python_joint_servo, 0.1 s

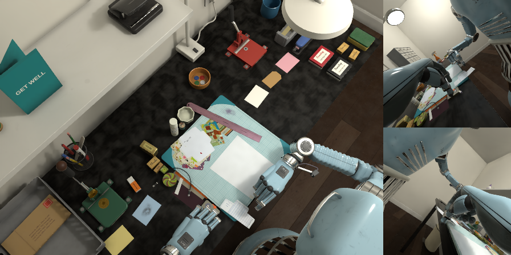R joints -5 41 -1 125 118 -69 -77, 297 -72 786, 1 57 -82, 1 82 57, 10, tips 17 65 127, 16 113 127, 6 70 81, -9 63 72, -20 61 63. L joints 41 92 -43 121 151 -47 -86, 385 127 846, 0 -25 -97, 3 97 -25, 26, tips 17 -68 126, 25 -111 128, 7 -110 128, -12 -111 122, -27 -114 106. Torso joints 255. Camera 328 245 1958, 27 -29 -92, -75 -66 -1
right.servo_j([-0.087, 0.716, -0.015, 2.184, 2.055, -1.209, -1.338])
right.gripper.move(0.010)
right.move_thumb(0.017, 0.065, 0.127)
right.move_index(0.016, 0.113, 0.127)
right.move_middle(0.006, 0.070, 0.081)
right.move_ring(-0.009, 0.063, 0.072)
right.move_little(-0.020, 0.061, 0.063)
left.servo_j([0.717, 1.611, -0.758, 2.120, 2.633, -0.814, -1.501])
left.gripper.move(0.026)
left.move_thumb(0.017, -0.068, 0.126)
left.move_index(0.025, -0.111, 0.128)
left.move_middle(0.007, -0.110, 0.128)
left.move_ring(-0.012, -0.111, 0.122)
left.move_little(-0.027, -0.114, 0.106)
torso.move(0.255)

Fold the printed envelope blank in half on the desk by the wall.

right.servo_j([-0.074, 0.701, -0.037, 2.172, 2.043, -1.210, -1.350])
right.move_thumb(0.017, 0.064, 0.127)
right.move_middle(0.007, 0.069, 0.081)
right.move_ring(-0.009, 0.064, 0.072)
right.move_little(-0.020, 0.060, 0.063)
left.servo_j([0.718, 1.610, -0.758, 2.119, 2.632, -0.815, -1.499])
left.move_thumb(0.017, -0.068, 0.127)
left.move_index(0.024, -0.111, 0.128)
left.move_ring(-0.011, -0.111, 0.122)
